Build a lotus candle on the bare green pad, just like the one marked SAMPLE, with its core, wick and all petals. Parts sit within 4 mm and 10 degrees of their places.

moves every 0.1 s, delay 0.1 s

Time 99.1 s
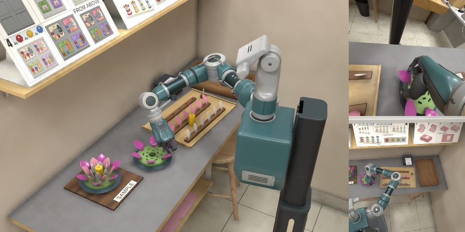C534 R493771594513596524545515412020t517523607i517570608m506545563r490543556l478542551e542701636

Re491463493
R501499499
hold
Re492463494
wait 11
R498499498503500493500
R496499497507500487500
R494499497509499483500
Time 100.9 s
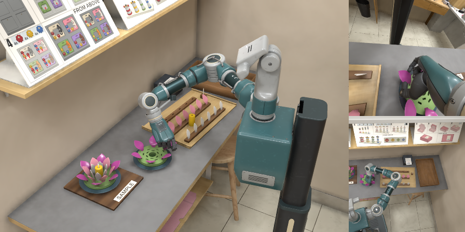C534 R493771594516596525546515413020t517523607i517570608m506545563r490543556l478542551e540701635

R495498497508499484500
R498499498505499490500
R501501499
R502503500
R501503499
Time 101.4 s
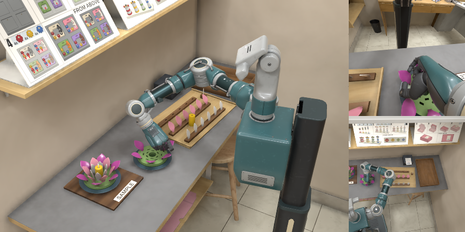C534 R491771594535587535551513415020t517523607i517570608m506545563r490543556l478542551e529702628

R500502498
R500502498501500500500
R500501497501500499500
R500500497501500497500
R500499496501500495500
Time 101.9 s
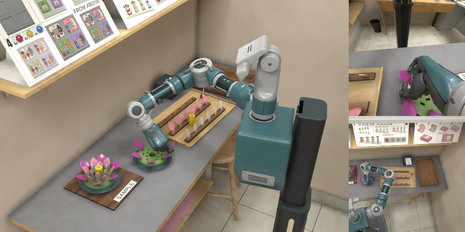C534 R492772594535587535551514415020t517523607i517570608m506545563r490543556l478542551e528703628

R500499496501500493500
R499499497498499491500
R498500499495499489500
R497500501492499487500e485510486
R497501502492499487500
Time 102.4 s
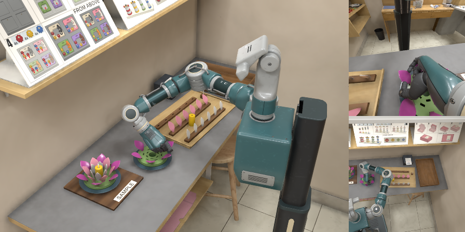C534 R491772593547582533553505415020t519522607i517569608m506545563r490543556l478542551e523705624

R498501501494500492500
R499502500498500497500
hold
hold
hold
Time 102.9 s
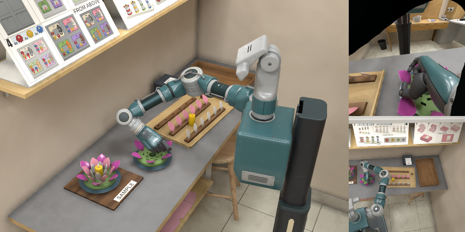C534 R490772594556578527553491415020t518523607i517570608m506545563r490543556l478542551e519709620

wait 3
Rt499503499i501496498m500500502r500499502l500499501
Rt498498500i500502499m500499507r500498506l501498505
Rt498495500i499506499m500499507r500496507l501498506
Rt498494500i499507499m500500506r500498507
Rt497493500m500500506
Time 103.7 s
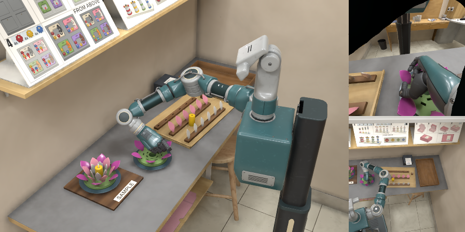C534 R490772594556578527553492415022t518522606i517573607m506544569r490540562l479540556e519709620

Rt497494500i500502500r500501503l500500502
Rr500500502
R501500500l500500502
R503497501
R504493503
R500481501499502500500l500499501
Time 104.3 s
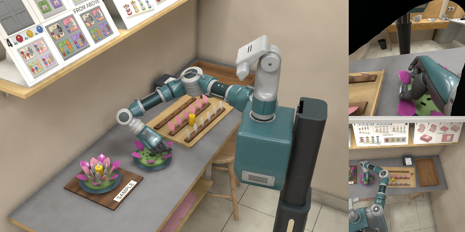C534 R490772594556578528553492416029t515516607i516577607m506544575r490540566l478540559e519708620

R494470498499506500500
R493472499499511502500t501501499
R496482504499516503500e512491511
R502492509499519503500e519494516
R505497511499520503500
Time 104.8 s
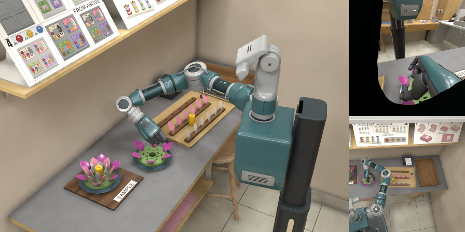C534 R488761595557580518541492409028t515517607i516577607m506544575r490540566l478539560e523704624

R507499511499519503500
R507498511500519504500
R508500511500520504500
R508500511500520504500
R508499511500520504500e532496516
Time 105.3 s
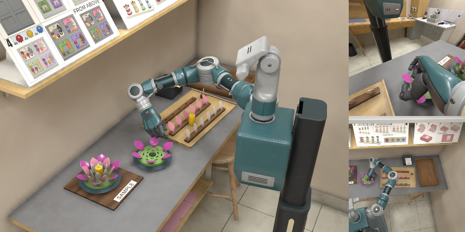C534 R491761600555584498507492401028t516517606i516577607m506544575r490540566l478539560e537703633

R508499511501520504500
R508499511501520504500
R508499511501520504500
R508499511501520504500
R508499511502519504500
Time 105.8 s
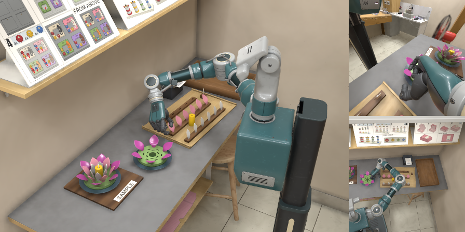C534 R495761606545587481472493404028t516517606i516577607m506544575r490540566l478539560e555702640

R508499510502519503500
R508499510502520503500
R508499510503520503500e536497503
R509498510503520503500t501500500e536497502
R509499510503519503500t501501500i500499500e535498500
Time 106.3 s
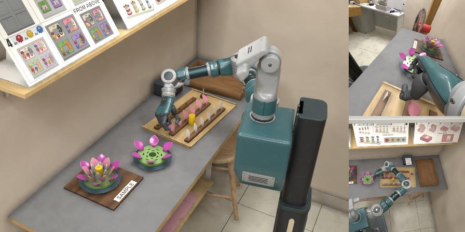C534 R498761611531590471441494420028t516517606i516577607m506544575r490540566l478539560e574702643

R508500510503519503500t500502500i500498500
R508499510503520503500t500503500i500498500m500500499l501500499
R508499509503520502500t500501500m499500500l501500500
R509499509504520502500m499500500
R508498509504520502500m500500501
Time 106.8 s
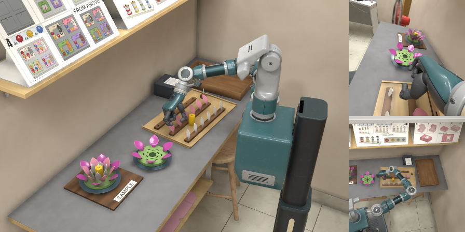C534 R501761617516593467417495445025t516519606i516575607m506544574r490540566l479539559e592701642

R508498509504520501500m501500500
R508499509504519501500
R508500509504519501500
R508499509503520501500
R508499508504520500500e523503490
